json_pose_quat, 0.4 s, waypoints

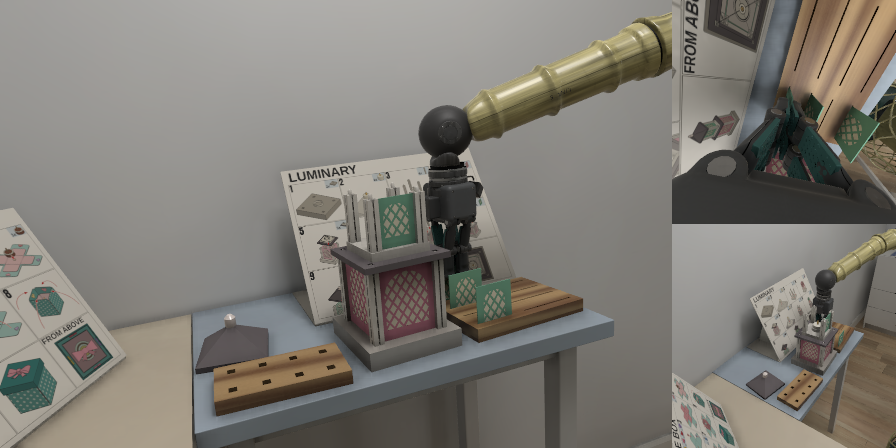R 692 -80 81, 0 0 -100, -100 0 0, 1. Camera 30 365 335, 92 -33 -20, -36 -93 -10
{"arm": {"position": [0.692, -0.080, 0.081], "rotation": [0.000, -0.708, 0.706, -0.001], "gripper": 0.001}}

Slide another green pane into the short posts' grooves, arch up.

{"arm": {"position": [0.693, -0.081, 0.224], "gripper": 0.000}}
